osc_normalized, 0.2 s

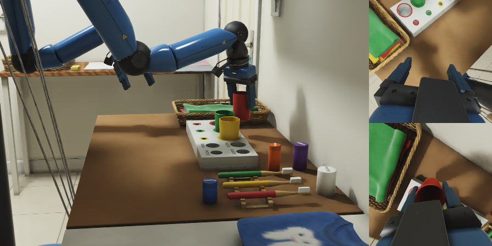R 603 -322 110, 21 4 -98, 18 -98 0, 60. L 377 -58 155, 8 -57 -82, -99 -15 1, 94. Base. Camera -384 -1379 447, 56 78 -27, 81 -58 0

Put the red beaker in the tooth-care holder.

[-0.083, 0.150, -0.008, -0.004, 0.000, 0.098, -0.17, 0.000, 0.000, 0.000, 0.000, 0.000, 0.000, -0.99, 0.000, 0.000, 0.000]
